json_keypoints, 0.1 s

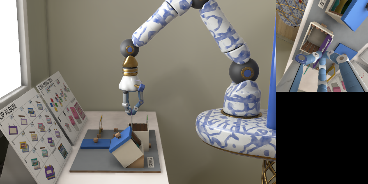R 475 142 159, -1 -5 -100, 95 32 -3, 0, tips 0 -8 147, 6 4 146, -5 4 146. Base. Camera -2 1423 528, 32 -92 -21, -94 -33 1
{"arm": {"points": [476.3, 147.0, 278.8, 465.3, 138.4, 159.2, 484.3, 144.7, 158.7], "thumb": [0.0, -7.8, 146.7], "index": [6.2, 4.2, 146.1], "middle": [-5.5, 4.4, 146.4]}, "base": [0.0, 0.0, 0.000]}

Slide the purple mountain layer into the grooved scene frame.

{"arm": {"points": [479.0, 139.7, 271.6, 461.8, 133.5, 152.1, 490.3, 143.1, 151.3], "thumb": [0.0, 10.2, 135.7], "index": [-9.9, -8.8, 133.1], "middle": [11.6, -9.6, 133.4]}}
